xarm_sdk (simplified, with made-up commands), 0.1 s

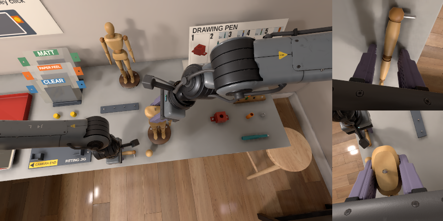R 393 8 1060, 5 51 -86, 99 -11 0, 38. L 316 189 795, 0 4 -100, -100 0 -1, 36. Base. Camera 216 -6 1530, 36 -4 -93, -11 -99 0
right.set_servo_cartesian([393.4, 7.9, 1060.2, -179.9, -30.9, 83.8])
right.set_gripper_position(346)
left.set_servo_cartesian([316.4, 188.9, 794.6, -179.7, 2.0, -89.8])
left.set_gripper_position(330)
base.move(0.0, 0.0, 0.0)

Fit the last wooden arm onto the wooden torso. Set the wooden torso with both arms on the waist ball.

right.set_servo_cartesian([393.5, 8.1, 1060.4, -179.9, -30.9, 74.9])
right.set_gripper_position(12)
left.set_servo_cartesian([316.4, 188.9, 794.7, -179.7, 2.0, -89.8])
base.move(0.2, 0.0, 0.0)
